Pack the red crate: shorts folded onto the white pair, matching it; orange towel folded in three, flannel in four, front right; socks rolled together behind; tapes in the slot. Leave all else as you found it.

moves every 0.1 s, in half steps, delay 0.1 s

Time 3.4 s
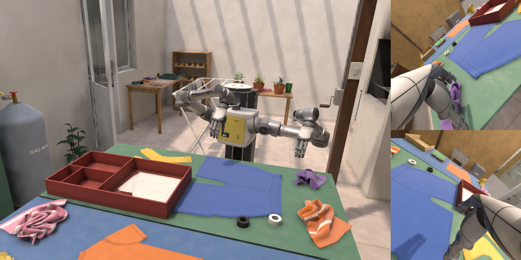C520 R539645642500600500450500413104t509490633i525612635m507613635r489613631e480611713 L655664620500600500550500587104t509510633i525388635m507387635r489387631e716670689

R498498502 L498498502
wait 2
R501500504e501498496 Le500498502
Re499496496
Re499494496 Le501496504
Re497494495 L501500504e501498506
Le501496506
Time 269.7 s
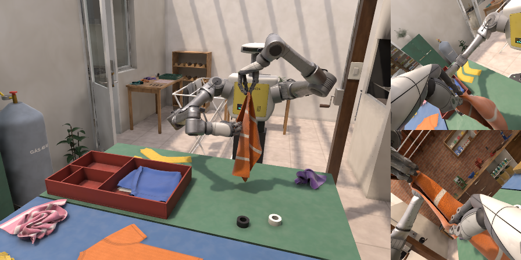C520 R554609576573509567568500426000t517540635i525556636m509554637r489551632e476624643 L560566569500600500585500447000t517461634i525446636m502448635r489450631e651556580

Rt505538482 Lt504467485
Rt505538482 Lt504467485
Rt505537482 Lt504467485
Rt505537482 Lt504467485
Rt505538482 Lt504467485
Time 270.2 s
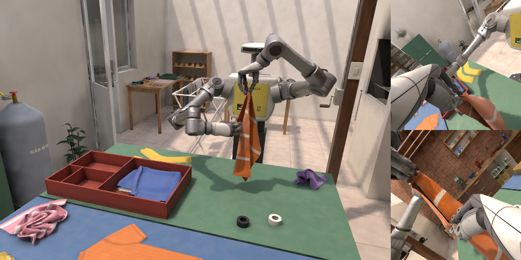C520 R554609576573509567568500426000t517540635i525556636m509554637r489551632e476624643 L560566569500600500585500447000t517461634i525446636m502448635r489450631e651556580

Rt505538482 Lt504467485
Rt505538482 Lt504467485
Rt505537482 Lt504467485
Rt505537482 Lt504467485
Rt505538482 Lt504467485
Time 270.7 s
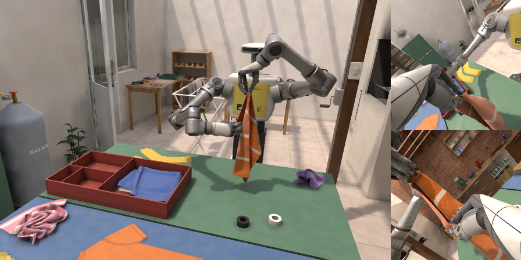C520 R554609576573509567568500426000t517540635i525556636m509554637r489551632e476624643 L560566569500600500585500447000t517461634i525446636m502448635r489450631e651556580

Rt505538482 Lt504467485
Rt505538482 Lt504467485
Rt505537482 Lt504467485
Rt505537482 Lt504467485
Rt505538482 Lt504467485
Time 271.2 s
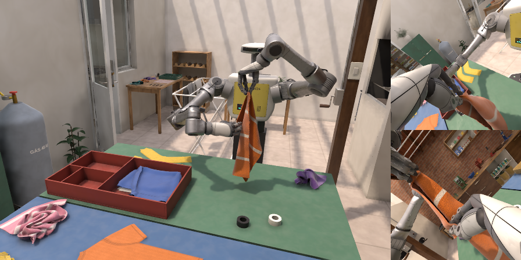C520 R554609576573509567568500426000t517540635i525556636m509554637r489551632e476624643 L560566569500600500585500447000t517461634i525446636m502448635r489450631e651556580

Rt505538482 Lt504467485
Rt505538482 Lt504467485
Rt505537482 Lt504467485
Rt505537482 Lt504467485
Rt505538482 Lt504467485
Rt505538482 Lt504467485
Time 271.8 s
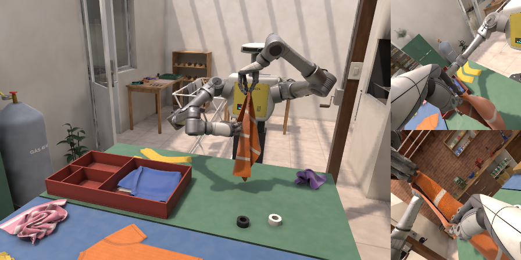C520 R554609576573509567568500426000t517540635i525556636m509554637r489551632e476624643 L560566569500600500585500447000t517461634i525446636m502448635r489450631e651556580

Rt505538482 Lt504467485
Rt505537482 Lt504467485
Rt505537482 Lt504467485
Rt505538482 Lt504467485
Rt505538482 Lt504467485
Rt505538482 Lt504467485
Rt505537482 Lt504467485
R499498506498502500500t505537482 L503498503500496500500t504467485
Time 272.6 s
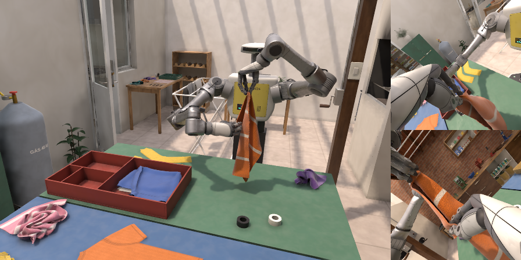C520 R554609576573509567568500426000t517540635i525556636m509554637r489551632e476624643 L560566569500600500585500447000t517461634i525446636m502448635r489450631e651556580

R496496509497504503500t505538482 L503498503500490500500t504467485
R490496512493508508500t505538482 L502498502500486500500t504467485e511494502
R487494515492510510500t505538482 L502498502500482500500t504467485
R485492517490514512500t505537482 L503500503498478500500t504467485
R483492518490516512500t505537482i495479490 L505500503498474500500t504467485
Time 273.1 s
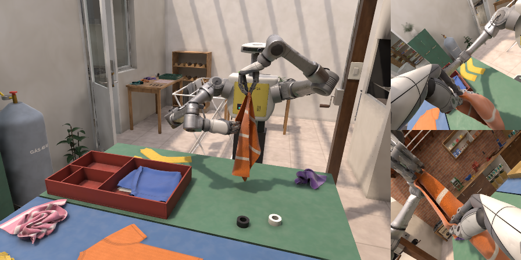C520 R551609578578518560562500421000t517540635i525556636m509554637r489551632e469623648 L561566569500600500592500460000t517461634i525446636m502448635r489450631e655555581

R481492518490514512500t505537482 L505500503500474500500t504467485
R483490516491514514500t505538482 L504500501500474500500t504467485
R483490514491516514500t505538482 L504500501500472500500t504467485
R483490514491516514500t505537482 L504500501500472500500t504467485
R483488516491514516500t505537482 L505500503498474500500t504467485
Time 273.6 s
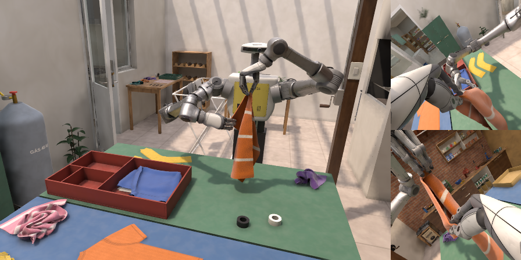C520 R546607581582533547549500413000t517540635i526556636m509554637r489551632e460618657 L561567568500600500599500485000t517461634i525446636m502448635r489450631e662553582

R483488514491514516500t505537482 L505500503498474500500t504467485
R482488512491516516500t505537482 L506500501500474500500t504467485
R482486512491516516500t505537482 L504500501500474500500t504467485e514488507
R480486510493514516500t505537482 L504498501500472502500t504467485
R479484509494514518500t505537482 L505498503500472502500t504467485
